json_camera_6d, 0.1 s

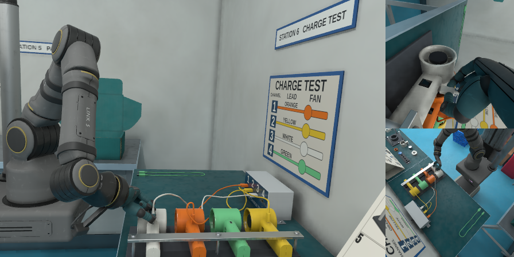R -80 196 653, 74 64 21, -9 -22 97, 1, tips 11 30 89, 15 49 92, 6 38 53. Base. Camera 356, 5 -99 -14
{"arm": {"position": [-0.080, 0.196, 0.653], "rotation": [-0.669, 0.736, 0.101, -0.089, -0.215, 0.972], "gripper": 0.001, "thumb": [0.011, 0.030, 0.089], "index": [0.015, 0.049, 0.092], "middle": [0.006, 0.038, 0.053]}, "base": [0.000, 0.000, 0.000]}

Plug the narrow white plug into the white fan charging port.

{"arm": {"position": [-0.080, 0.200, 0.653], "rotation": [-0.669, 0.735, 0.114, -0.070, -0.214, 0.974], "gripper": 0.000, "thumb": [0.018, 0.050, 0.077], "index": [0.020, 0.029, 0.077], "middle": [0.006, 0.037, 0.053]}, "base": [0.000, 0.000, 0.000]}
